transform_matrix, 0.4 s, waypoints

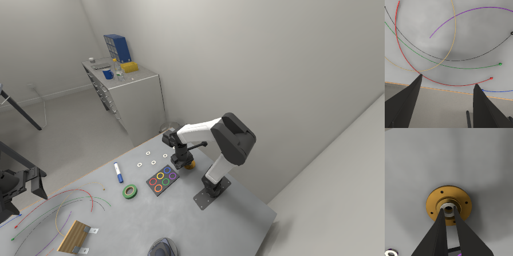R 246 -299 23, 2 -1 -100, -100 3 -2, 15. L 398 297 129, 8 -3 -100, -2 100 -3, 75. Camera -94 -52 652, 58 -46 -67, -62 -79 0
right matrix: -0.029 -0.999 0.019 0.246 -0.999 0.028 -0.015 -0.299 0.014 -0.019 -1.000 0.023; gripper: 0.015
left matrix: -0.997 -0.016 0.076 0.398 -0.019 0.999 -0.027 0.297 -0.075 -0.028 -0.997 0.129; gripper: 0.075

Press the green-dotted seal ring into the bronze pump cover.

right matrix: -0.028 -1.000 0.006 0.244 -1.000 0.028 -0.005 -0.301 0.005 -0.007 -1.000 0.069; gripper: 0.075
left matrix: -0.997 -0.016 0.076 0.398 -0.018 0.999 -0.027 0.297 -0.075 -0.028 -0.997 0.129
